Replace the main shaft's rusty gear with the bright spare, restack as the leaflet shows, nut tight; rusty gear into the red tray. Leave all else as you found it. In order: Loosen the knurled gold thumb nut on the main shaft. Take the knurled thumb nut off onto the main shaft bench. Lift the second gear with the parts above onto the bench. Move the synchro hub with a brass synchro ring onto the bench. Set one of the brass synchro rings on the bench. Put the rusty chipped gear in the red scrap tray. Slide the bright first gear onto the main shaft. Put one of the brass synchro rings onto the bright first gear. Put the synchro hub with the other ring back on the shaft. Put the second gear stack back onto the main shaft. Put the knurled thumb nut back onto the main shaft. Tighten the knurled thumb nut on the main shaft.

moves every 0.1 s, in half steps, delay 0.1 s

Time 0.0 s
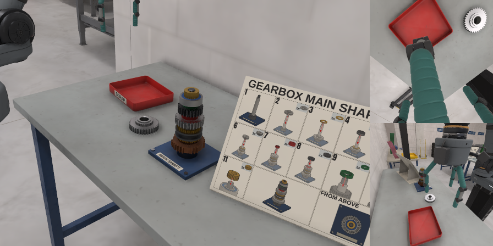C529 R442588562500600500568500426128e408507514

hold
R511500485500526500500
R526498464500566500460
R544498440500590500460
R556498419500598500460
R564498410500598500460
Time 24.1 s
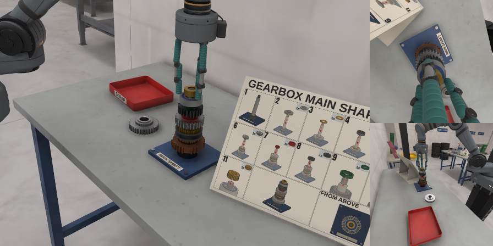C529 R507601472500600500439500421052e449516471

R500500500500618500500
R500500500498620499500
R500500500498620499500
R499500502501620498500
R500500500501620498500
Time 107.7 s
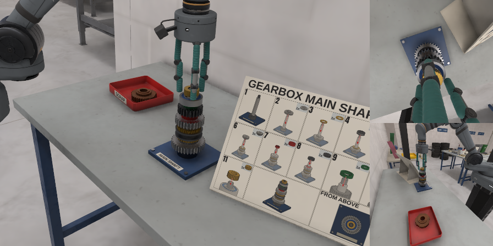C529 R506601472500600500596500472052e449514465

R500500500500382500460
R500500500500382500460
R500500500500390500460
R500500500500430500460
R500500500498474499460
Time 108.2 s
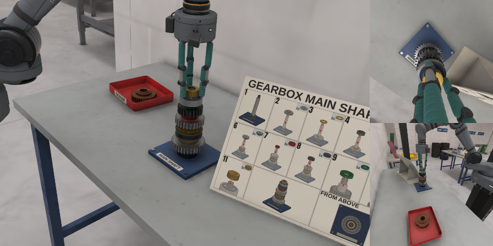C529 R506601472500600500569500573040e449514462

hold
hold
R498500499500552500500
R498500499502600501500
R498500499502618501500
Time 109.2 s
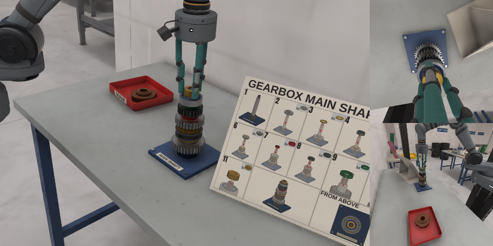C529 R506602472500600499594500467039e449514465

R498500499503620499500
R498500499503620499500
R498500499501620498500
R498500499502620497500
R498500499502620497500
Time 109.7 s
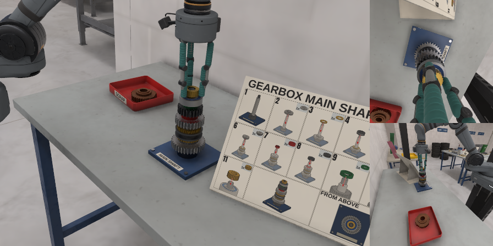C529 R506602473499600499511499401039e449515468

R498500499501620498500
R498500499501620498500
R498498499501620498500
R498498499501620498500
R498498499501618498500
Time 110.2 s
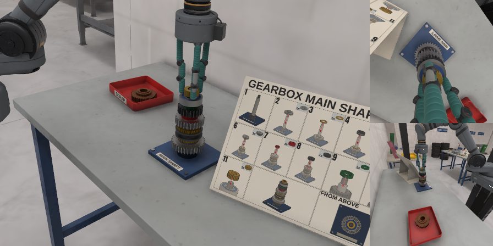C529 R506602473500600500415500447039e448516471

R498498499501620498500
R498498499501622498500
R498498499501620498500
R498498499501620498500
R498498499501620498500
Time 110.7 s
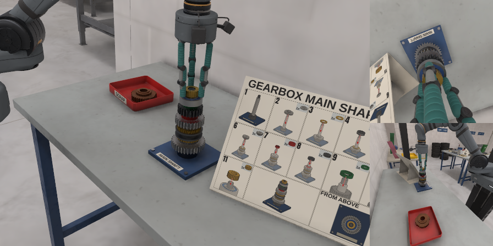C529 R506602472500600500416500554039e448518474

R498498499501602498513
R498498499501520498500
R498498499501430498500
R502500501498388499500
R503500499498378499500
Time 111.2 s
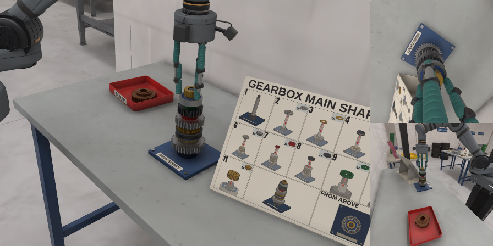C529 R506601472500600500443500582052e447518474

R502500501500380500500
R500498500500380500500
R500500500499380502500
R500502500499382502500
R500500500500380500500
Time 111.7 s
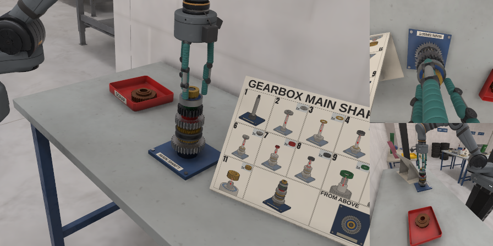C529 R506601472500600500401500484052e448516472

R501498498500380500500
R498500499500380500500
R500502500500380500500
R500500500500380500500
R500498500499382502500
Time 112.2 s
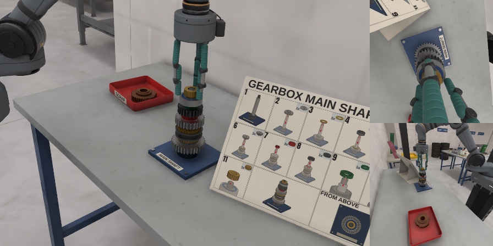C529 R506602472500600500462500408052e448514469

R500500500499382502500
R500502500500380500500
R500500500500380500500
R500498500499382502500
R500500500499382502500
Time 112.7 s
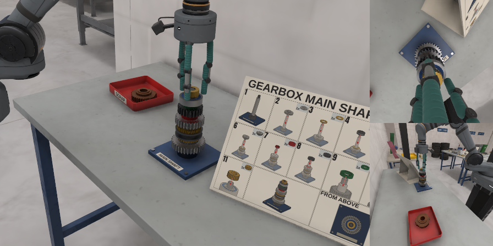C529 R506602472500600500574500433052e448514466

R500502500500382500500
R500500500500380500500
R500498500500380500460
R500500500500380500460
R500502500500388500460
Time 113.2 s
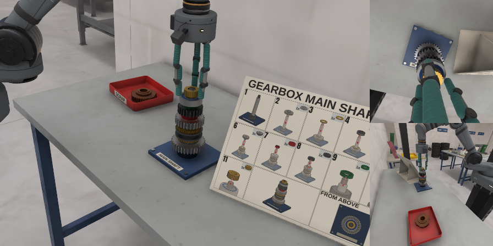C529 R506601472500600500593500538052e449514463

R500500500498430499460
R500500500498476499460
R500500500500498500500
hold
hold
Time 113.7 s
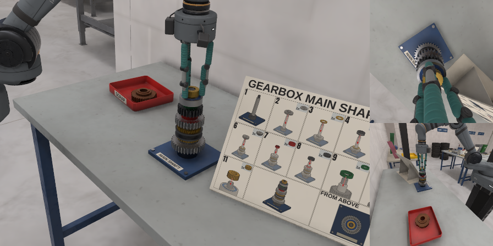C529 R506602472500600500560500580039e449514461

hold
R500500500500550500500
R500500500500600500500
R500500500500618500500
R500500500502618501500
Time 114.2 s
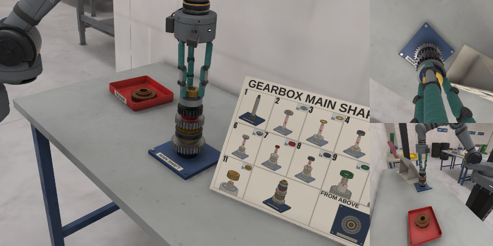C529 R506602472500600500585500553038e449514462

R498500499502620501500
R498500499503620499500
R498500499503620499500
R499500497503620499500
R499500497503620499500
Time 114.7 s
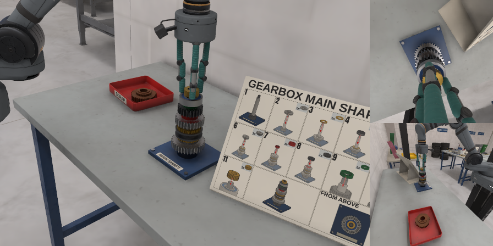C529 R506602473500600499585500447038e449514466

R499500497503620499500
R498500499503618499500
R498500499501620498500
R498500499501620498500
R498500499501620498500
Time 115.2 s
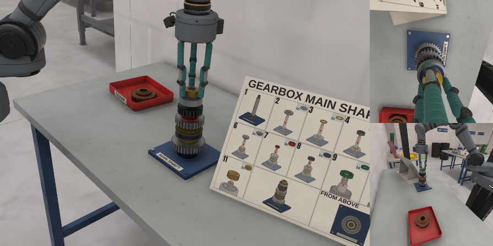C529 R506602473499600499489499401038e449515469

R498500499501620498500
R498500499501620498500
R498500499501620498500
R498500499501620498500
R498500499501620498500
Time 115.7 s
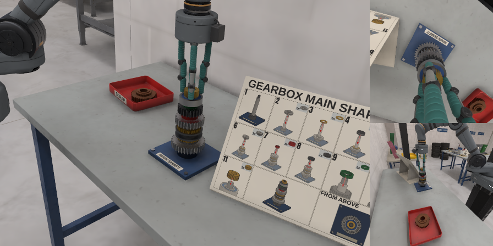C529 R506602472500600500406500467038e448516471

R498500499500620500500
R498500499500620500500
R498500499501620498500
R498500499501620498500
R498500499501602498513
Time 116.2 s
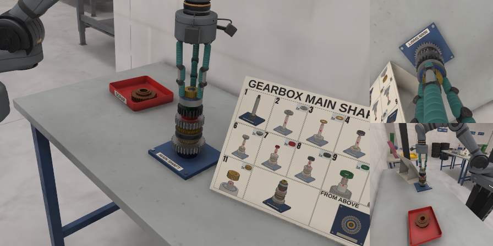C529 R506602472500600500430500571038e448518474

R498500499500520500500
R500500500500430500500
R502500501500388500500
R503500499500380500500
R500500500500380500500
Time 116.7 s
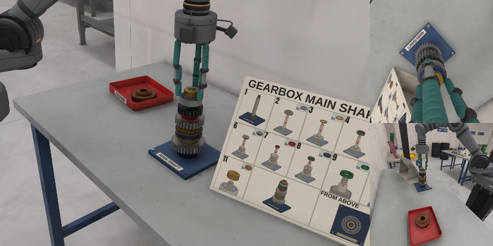C529 R506602472500600500426500567052e448518474

R500498500500378500500
R500498500500380500500
R500500500500380500500
R500502500500380500500
R500500500500380500500
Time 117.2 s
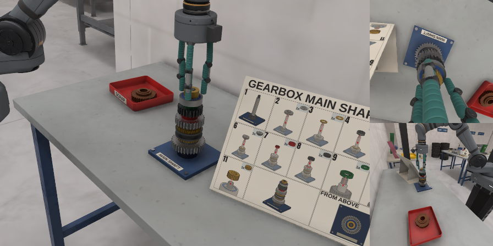C529 R506602472500600500407500462052e448516471

R500500500500382500500
R500500500499382502500
R500500500499382502500
R500500500500380500500
R500500500500380500500
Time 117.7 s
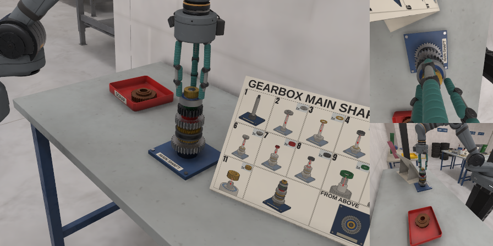C529 R506602472500600499493499400052e449514469

R500500500500380500500
R500500500499380502500
R500500500499382502500
R500500500500380500500
R500500500500380500500
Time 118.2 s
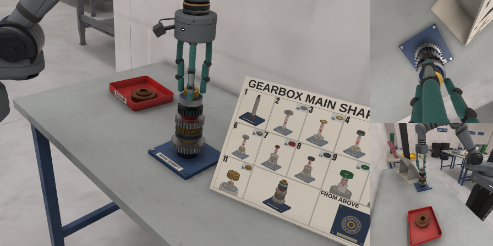C529 R506602472500600500587500451052e449514465

R500500500500380500500
R500500500500380500460
R500500500498380499460
R500500500498390499460
R500500500499430502460
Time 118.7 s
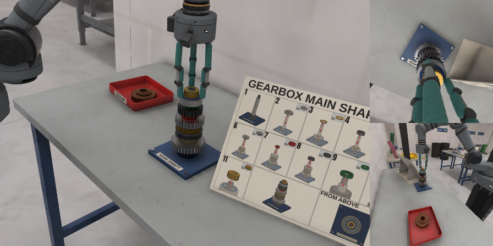C529 R506602472501600500582500558047e449514462

R500500500499476502460
hold
hold
hold
hold
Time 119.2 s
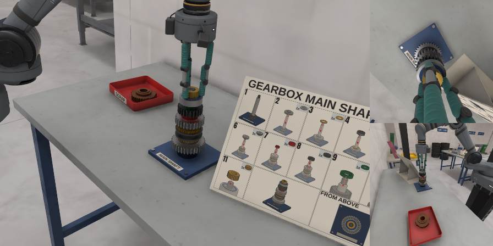C529 R506602472500600500560500580038e450514462

R498500499500550500500
R498500499501600498500
R498500499501620498500
R498500499503620499500
R498500499503620499500
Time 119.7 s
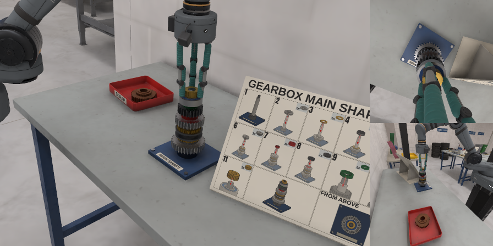C529 R506602472500600500594500533037e449514463

R498500499503622499500
R498500499503622499500
R498500499503622499500
R498500499503620499500
R498500499503622499500
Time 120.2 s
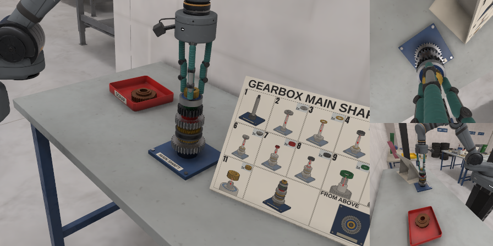C529 R506602472500600499571500430037e449514466

R498500499501622498500
R498500499501622498500
R498500499501622498500
R498500499501622498500
R498500499501622498500
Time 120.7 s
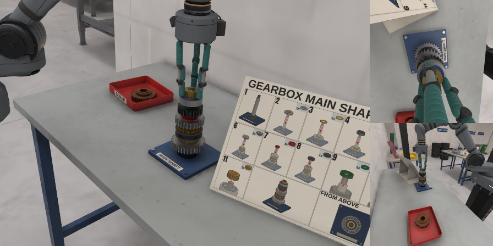C529 R506602472499600500468499405037e449515469

R498500499501622498500
R498500499501620498500
R498500499499622497500
R498500499499622497500
R498500499501622498500
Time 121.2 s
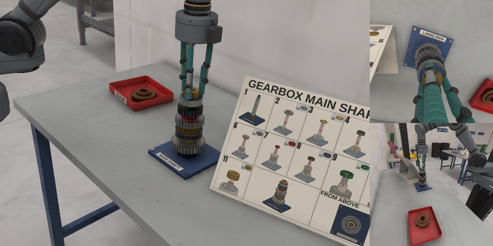C529 R506602472499600500401499488037e448517472

R498500499501620498500
R498500499501620498500
R498500499501622498500
R498500499501606498514
R498500499500522500500
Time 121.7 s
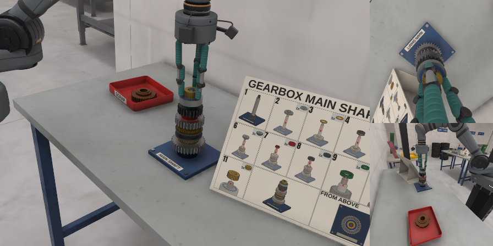C529 R506602472500600500446500584037e448519475

R498500499500432500500
R501500498498388499500
R503500499499380497500
R502500501500380500500
R500500500499382502500
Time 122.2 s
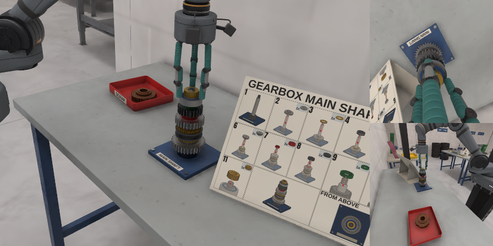C529 R506602472500600500413501549052e448517474

R500500500500380500500
R500500500500380500500
R500498500500380500500
R500500500500380500500
R500500500499380502500
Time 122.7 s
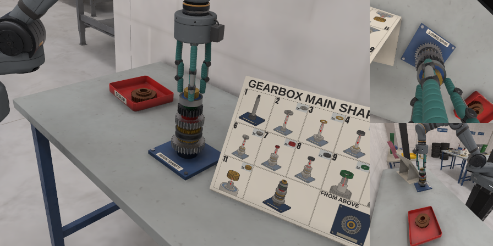C529 R506602472500600500418500443052e448515471

R498500499499380502500
R500500500500380500500
R500500500500382500500
R500500500499382502500
R501500498499380502500
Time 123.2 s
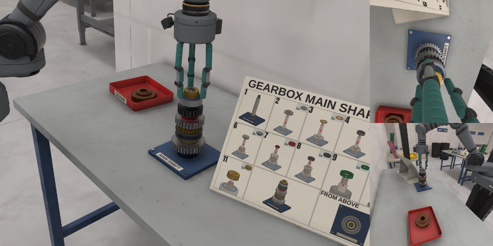C529 R506602472501600500516500401052e448514468

R500500500500382500500
R500500500500382500500
R500500500500380500500
R500500500499380502500
R500500500499380502500
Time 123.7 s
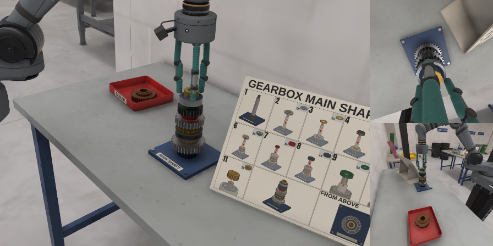C529 R506602472500600500596500472052e449514464

R500500500500382500460
R500500500500382500460
R500500500500388500460
R500500500500430500460
R498502499500476500461
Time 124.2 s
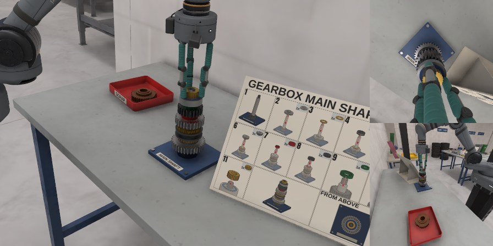C529 R506602472500600500568500573039e450514462

hold
hold
hold
hold
R498502499500548500500
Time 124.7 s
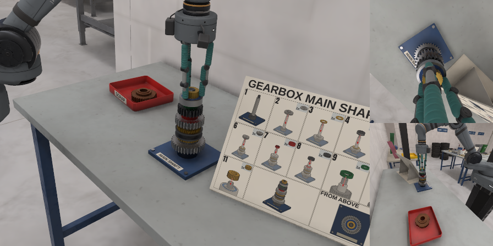C529 R506602472500600500560500580037e450514461

R498502499500594500500
R498502499500614500500
R498502499500616500500
R498502499500616500500
R498502499503614499500
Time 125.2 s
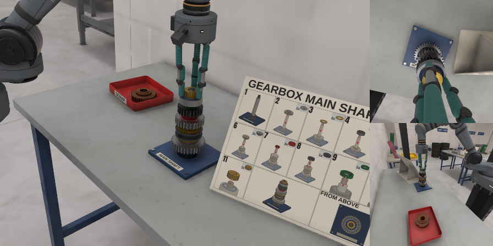C529 R506602472500600500599500516037e449514463

R498502499503614499500
R498502499503614499500
R498502499503616499500
R498502499501616498500
R498502499501614498500
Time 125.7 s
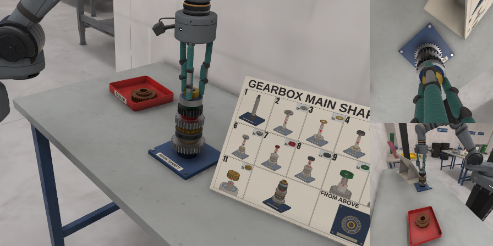C529 R506602472500600500563500422037e449514466

R498500499501616498500
R498500499501616498500
R498500499501616498500
R498500499501614498500
R498500499501616498500
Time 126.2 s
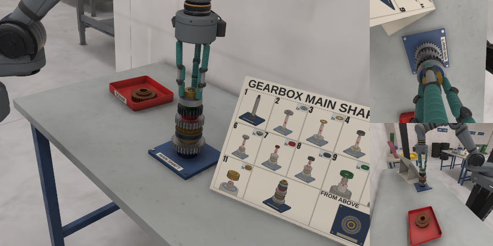C529 R506602472499600500463499407037e449515469

R498500499501616498500
R498500499501616498500
R498500499499614497500
R498500499499614497500
R498500499501614498500
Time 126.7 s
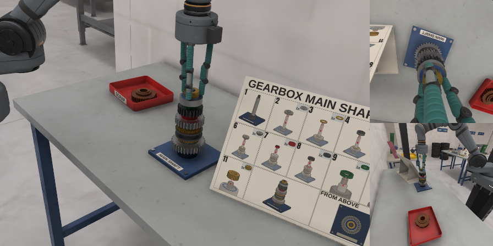C529 R506602472499600500401499487037e448517472

R498500499501616498500
R498500499501616498500
R498500499501614498500
R498500499501610498500
R498500499500608500500
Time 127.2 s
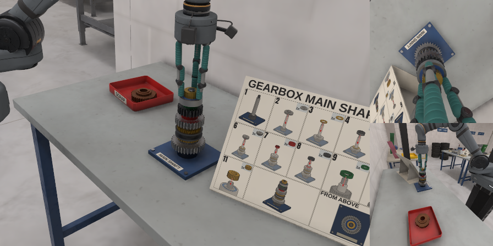C529 R506602472500600500430500572039e448518474

R498500499503592499500
R498500499503572499500
R498500499500546500500
hold
hold
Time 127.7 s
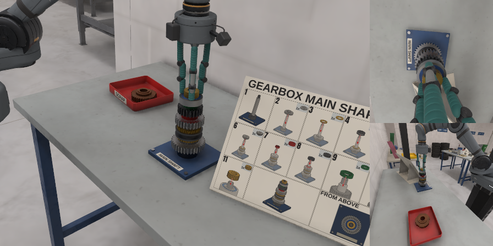C529 R506602473501600500502500600038e447520476

R498500499500504500500
hold
hold
R498500499500504500519
hold
R498500499500502500500
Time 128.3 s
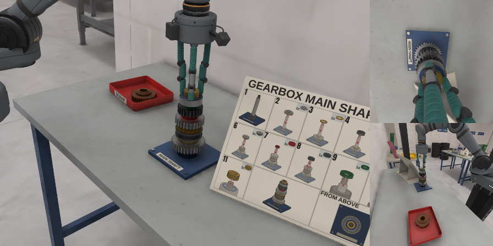C529 R506602472500600500505500600040e447520476

R502500501
R502500501
hold
R500496500500500500540
R500472500500500500540
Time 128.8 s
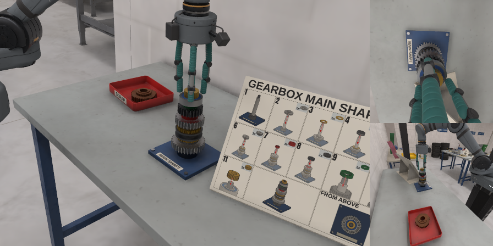C529 R506602472500600500505500600056e447520476

R494450499500500500540
R466442492500500500540
R434444487500500500540
R411460483499500502533
R403476481
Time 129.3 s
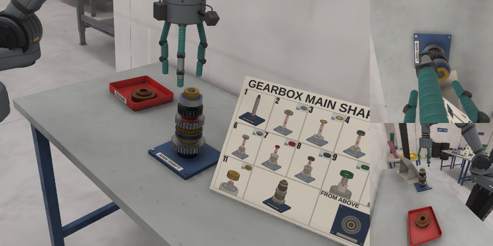C529 R497590470501600500505500600090e439513475

R411486483
R429488487
R459494490
hold
hold
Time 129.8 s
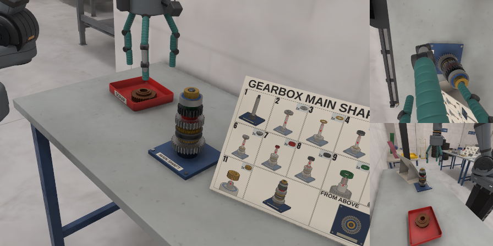C529 R479586467501600500505500600109e421504477

hold
hold
hold
hold
R500500500
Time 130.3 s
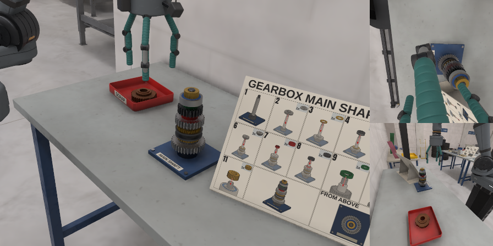C529 R479586467500600500505500600109e421504477

hold
hold
hold
hold
hold
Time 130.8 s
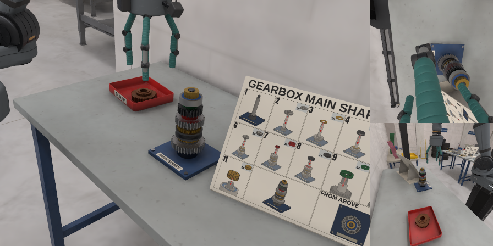C529 R479586467500600500505500600109e421504477

done
